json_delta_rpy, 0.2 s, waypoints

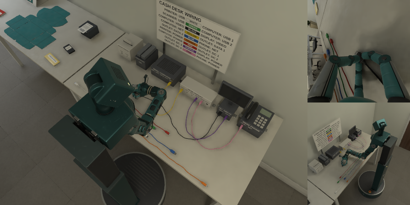R 423 297 19, -15 73 -67, 13 -65 -74, 11, tips 0 -5 145, 15 9 151, -15 9 151. Base. Camera -162 -403 1292, 40 35 -85, 63 -77 -3

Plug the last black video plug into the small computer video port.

{"arm": {"position": {"x": 0.0, "y": 0.0, "z": 12.9}, "rotation": {"roll": 0.0, "pitch": 0.0, "yaw": -0.1}, "grip": 0.00, "thumb": {"thumb_x": 0.0, "thumb_y": 0.2, "thumb_z": -0.1}, "index": {"index_x": -18.0, "index_y": -10.0, "index_z": -10.9}, "middle": {"middle_x": 18.1, "middle_y": -10.0, "middle_z": -10.1}}}
